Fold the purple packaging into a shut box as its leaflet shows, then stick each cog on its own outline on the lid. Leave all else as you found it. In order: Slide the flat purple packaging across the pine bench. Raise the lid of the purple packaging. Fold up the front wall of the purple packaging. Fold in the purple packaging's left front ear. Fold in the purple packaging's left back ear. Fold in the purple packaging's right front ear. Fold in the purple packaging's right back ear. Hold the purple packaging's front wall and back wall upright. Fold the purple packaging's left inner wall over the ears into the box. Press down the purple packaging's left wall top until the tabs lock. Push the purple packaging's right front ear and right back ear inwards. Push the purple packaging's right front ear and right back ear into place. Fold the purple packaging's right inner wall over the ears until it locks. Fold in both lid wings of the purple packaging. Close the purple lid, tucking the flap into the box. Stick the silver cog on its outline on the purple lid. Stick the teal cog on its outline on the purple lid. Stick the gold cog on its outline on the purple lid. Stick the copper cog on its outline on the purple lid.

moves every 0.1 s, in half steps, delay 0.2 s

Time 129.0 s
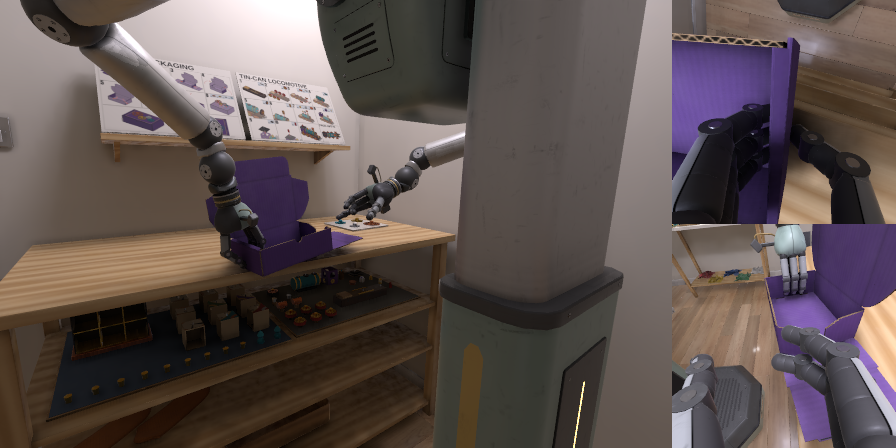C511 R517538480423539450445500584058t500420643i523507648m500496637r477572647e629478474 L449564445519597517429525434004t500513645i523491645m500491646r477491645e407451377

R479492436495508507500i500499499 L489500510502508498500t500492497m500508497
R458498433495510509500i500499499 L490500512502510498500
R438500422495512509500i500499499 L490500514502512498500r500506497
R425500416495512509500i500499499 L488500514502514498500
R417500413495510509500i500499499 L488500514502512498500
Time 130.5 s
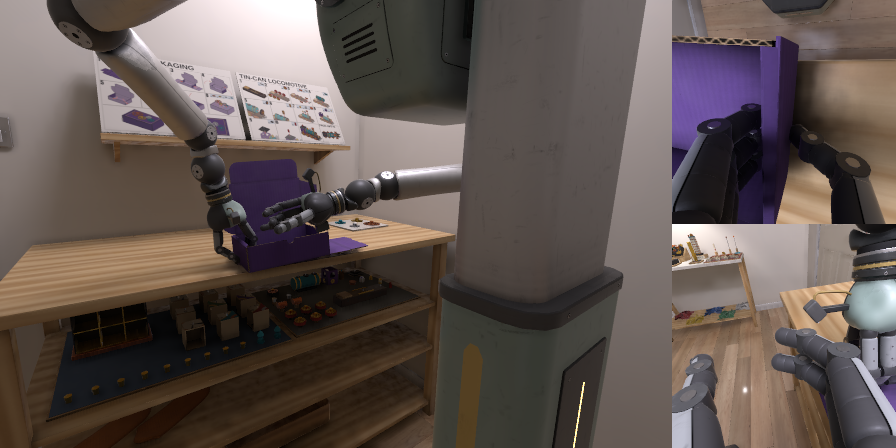C511 R466538430411524461459500591058t500420643i523501644m500496637r477574647e607510458 L443564454525596514416529454005t500513645i523490645m500490646r477491645e410451384

R473506484i500499499
R487502492i500499499
Ri500499499
Ri500499499
Ri500499499
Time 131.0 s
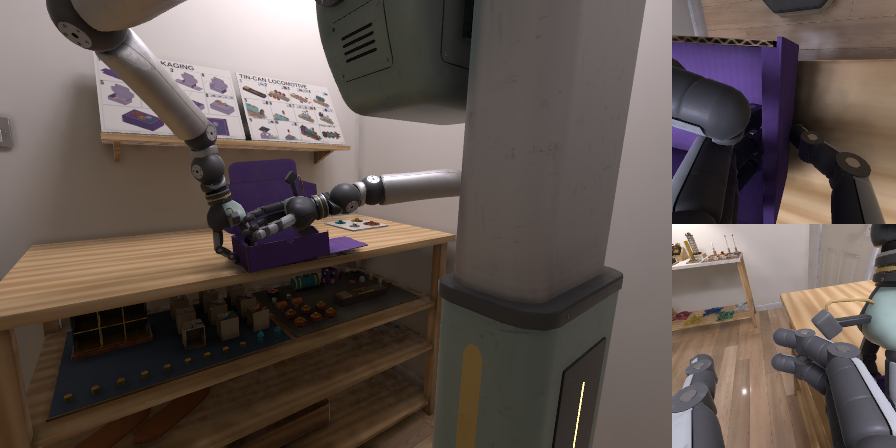C511 R458540425411524461459500591058t500420643i523500642m500496637r477574647e598514456 L443564453525596514416529454005t500513645i523490645m500490646r477491645e410451384

Ri500499499
Ri500499499
Ri500499499
R504500499i500499498
hold
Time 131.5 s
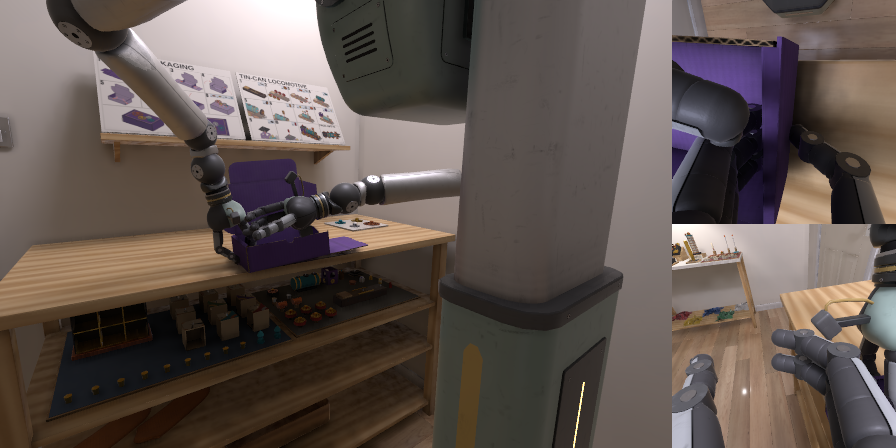C511 R458540425411524461459500591058t500420643i523498641m500496637r477574647e598514456 L443564453525596514416529454005t500513645i523490645m500490646r477491645e410451384

Ri500499498
Ri500498498
Ri500499499
R502498500500496500500
R504500501500490500500 L500502498499500504500
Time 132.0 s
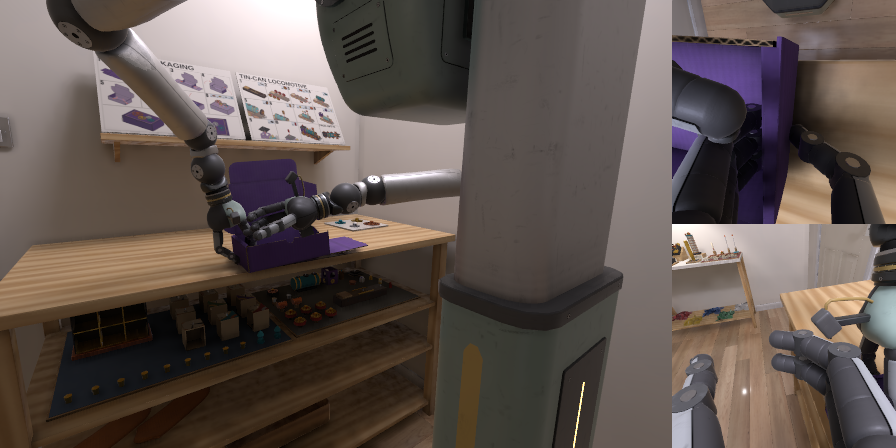C511 R458540425411524461459500591058t500420643i523496638m500496637r477574647e598514456 L443564453525596514416529454005t500513645i523490645m500490646r477491645e410451384

R507502503502488500500 L500502498495500509500
R507504505500488500500 L500502498495498509500
R505510503500490500500 L500502498495498509500
R502516500 L498502498495498509500
R502516498
